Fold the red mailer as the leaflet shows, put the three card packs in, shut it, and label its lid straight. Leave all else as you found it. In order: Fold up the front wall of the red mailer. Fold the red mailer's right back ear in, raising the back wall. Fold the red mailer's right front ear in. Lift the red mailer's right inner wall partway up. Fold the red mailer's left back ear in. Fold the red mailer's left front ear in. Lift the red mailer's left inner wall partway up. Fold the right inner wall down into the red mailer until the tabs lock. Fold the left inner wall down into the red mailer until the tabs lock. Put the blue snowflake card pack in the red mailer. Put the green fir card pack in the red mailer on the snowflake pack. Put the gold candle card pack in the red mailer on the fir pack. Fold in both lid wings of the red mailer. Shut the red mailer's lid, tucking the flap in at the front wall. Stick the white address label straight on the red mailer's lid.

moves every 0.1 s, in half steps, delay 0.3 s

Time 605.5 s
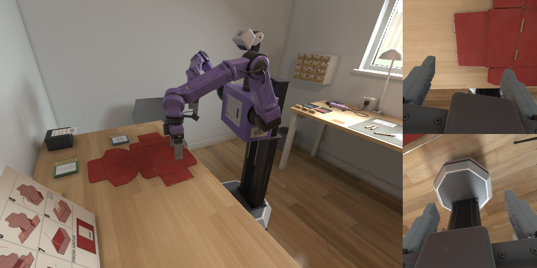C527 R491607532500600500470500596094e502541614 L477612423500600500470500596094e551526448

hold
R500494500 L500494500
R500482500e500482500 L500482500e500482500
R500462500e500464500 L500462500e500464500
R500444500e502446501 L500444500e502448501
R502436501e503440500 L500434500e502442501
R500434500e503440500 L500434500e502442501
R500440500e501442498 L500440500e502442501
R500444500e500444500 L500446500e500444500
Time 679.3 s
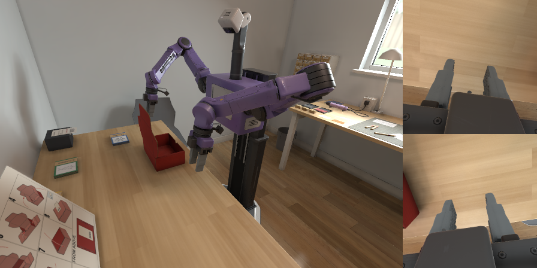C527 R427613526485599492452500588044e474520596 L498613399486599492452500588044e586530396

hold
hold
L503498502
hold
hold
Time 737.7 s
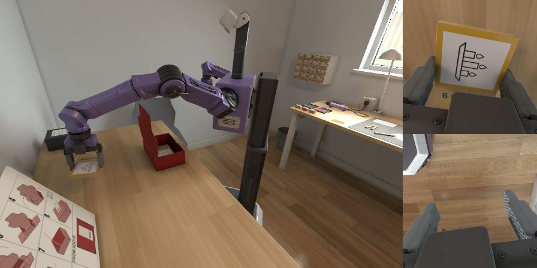C527 R514612640500600500441500581094e592587641 L394618407494600502404495473089e475537419

L504426594
L503458552
hold
hold
L499500502
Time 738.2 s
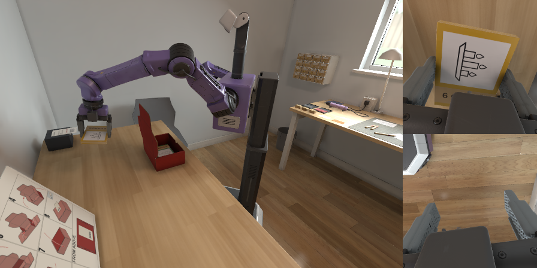C527 R514612640500600500441500581094e592587641 L394598432484599504405486473089e484522426

hold
hold
hold
hold
L500500500
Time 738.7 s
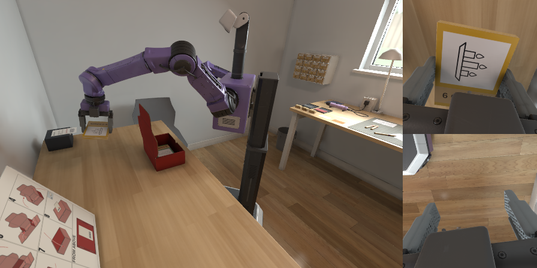C527 R514612640500600500441500581094e592587641 L394596434484599505405486473089e484521427

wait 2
B499500503
B497500511
B494500524
L502498497 B491500538
R500498497 L504498495 B488499550
L504498495 B485499559
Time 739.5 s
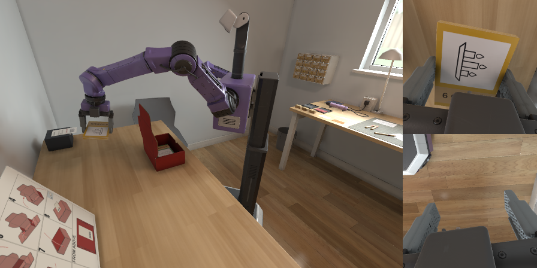C527 R513613640500600500441500580094e592587641 L395596433484599505405486472089e486521426

L504500495 B483499567
B482499573
R500500500 B481499579
R498500499 B480498582
B479498582
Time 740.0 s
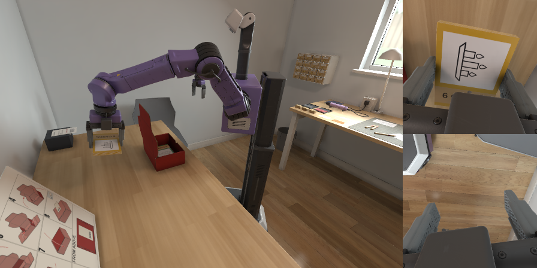C527 R497612627500600500427500569094e574587643 L419596403483599502412486455089e509521412

L503498500 B480498579
B481499574
B483499568
B485499561
B488499552
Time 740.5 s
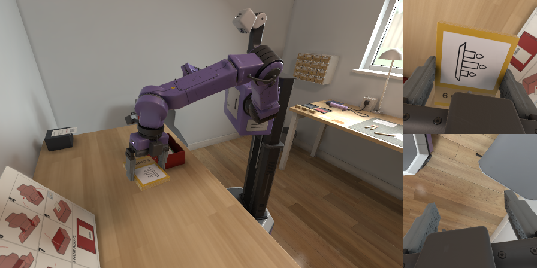C527 R477612602500600500411500545094e546587639 L466596364483599498428486432089e549521399

R502500501 L496500502 B490499540
B493499527
B496500514
R499502504 L495498504
hold
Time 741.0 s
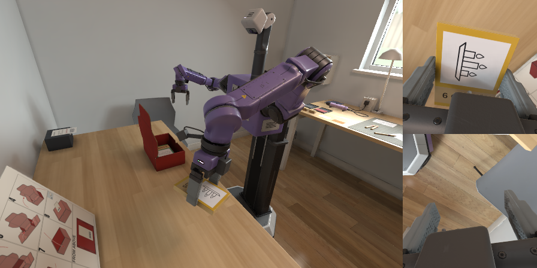C527 R468612583500600500404500527094e528587632 L503596347484599494442486420089e580521398

hold
hold
R503498500
hold
hold
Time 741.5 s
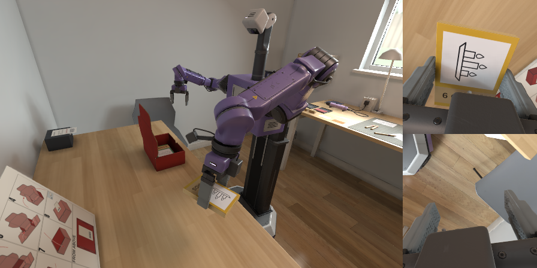C527 R466613580500600500403500523094e526587631 L509596346484599494445486417089e583521398

L497502508
L485510549501506498500
L471520598501510496500
L458530639501514496500e483466542
L453532658499516494500e475466546
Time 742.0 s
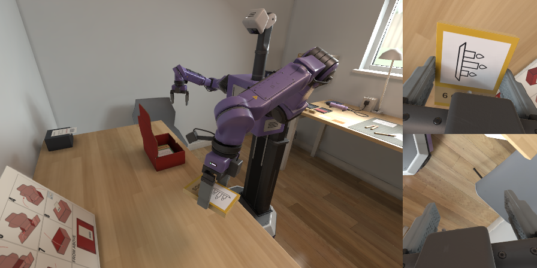C527 R467612579500600500403500523094e526587631 L510596346484599494445486417089e583521398

L453534662502518494500e469472547
R500500500 L454536661502518494500e461474548
L455536659502518494500e453480549
L452536659502516494500e447484550
L454536661502516494500e442488554
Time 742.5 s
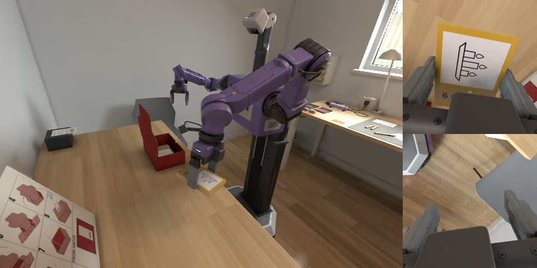C527 R467612580500600500403500523094e526587631 L503601367486599495439487422089e579515406

L453536662502516494500e438494556
L454536661502518494500
L452536659502518494500
L449534660502518494500
L445534659502516494500e426518565
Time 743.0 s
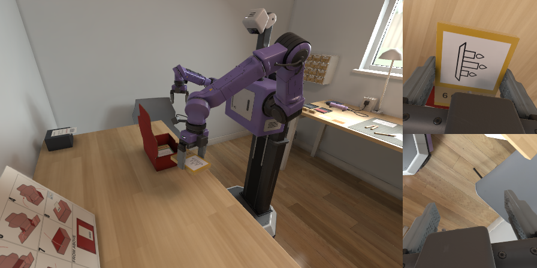C527 R467612579500600500403500523094e526587631 L493609402491600497429491430089e569511417

L436528657504516495500
L427524653504516495500
L415516646504518495500
L402512639502518494500e413564565
L393506635502518494500
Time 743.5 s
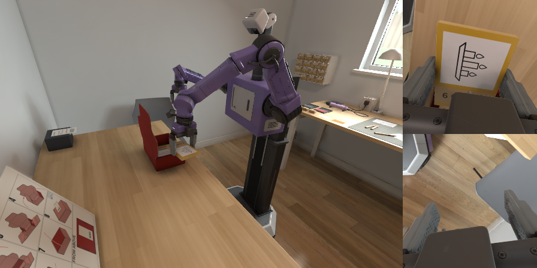C527 R467612580500600500403500523094e526587631 L482616433495600498421495439089e554513430

L393504625504516495500
L421502591502512497500
hold
hold
L496496502
